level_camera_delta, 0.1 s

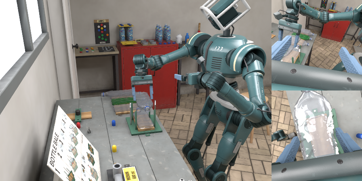R 29 554 1322, 7 92 -40, -98 0 -17, 83. L 237 384 1181, -35 16 92, 94 4 34, 110. Base. Camera 728, -1 36 93, 100 2 0

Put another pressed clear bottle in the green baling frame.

R502549495499498500499 L500500500 B500500500
